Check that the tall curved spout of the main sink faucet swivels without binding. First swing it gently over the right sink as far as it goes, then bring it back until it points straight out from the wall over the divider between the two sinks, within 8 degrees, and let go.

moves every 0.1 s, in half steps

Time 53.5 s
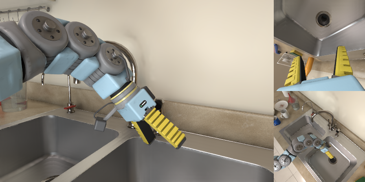C511 R518552356564577499458536583092e447508308

hold
R501496498
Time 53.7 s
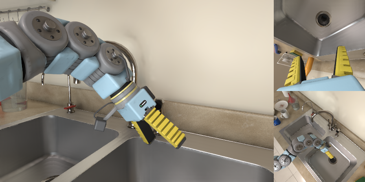C511 R518552355564577499458536583092e447508308

R500484500e500484500
R500468500e500468500
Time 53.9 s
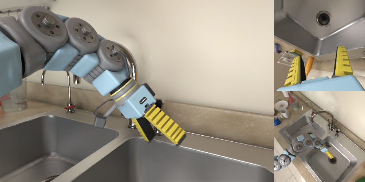C511 R518549356564577499458536583092e447507308

R500456500e500458500
R500450500e503452499
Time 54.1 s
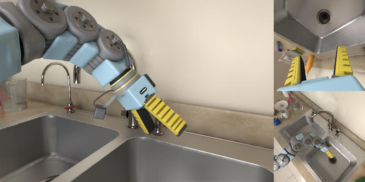C511 R518543355564577499458536583092e447502308

R500456500e502458501
R500462500e500462500
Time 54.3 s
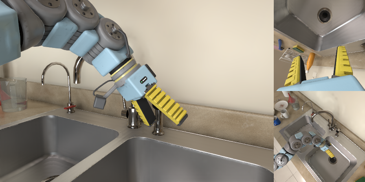C511 R518539355564577499458536583092e447497308

R500464500e500462500
R500464500e500464500
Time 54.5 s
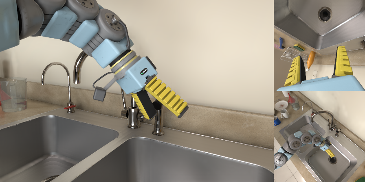C511 R518534355564577499458536583092e447493308

R500464500e500464500
R500466500e500466500
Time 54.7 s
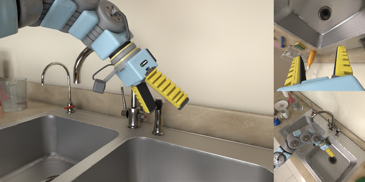C511 R518530355564577499458536583092e447489308

R500468500e500466500
R500472500e497470501
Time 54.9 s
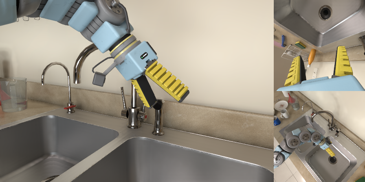C511 R518527355564577499458536583092e447485308

R500482500e496478502
R500496500
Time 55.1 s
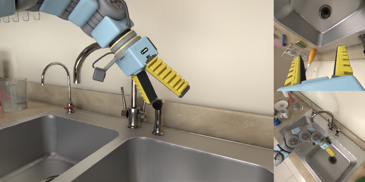C511 R518525356564577499458536583092e447482308

hold
hold
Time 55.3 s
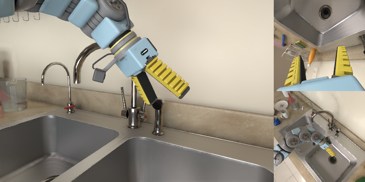C511 R518526355564577499458536583092e447482308

hold
R500498500503504499500
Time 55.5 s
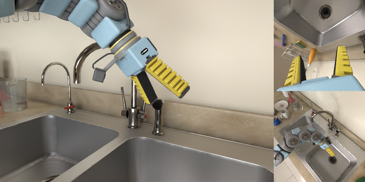C511 R518525355564577499458536583092e447482308

R500500500519522500500
R500500500538544500500
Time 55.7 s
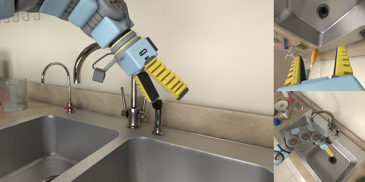C511 R518525355564577499469527591092e447483308

R500500500552564499500
R500500500562576498500
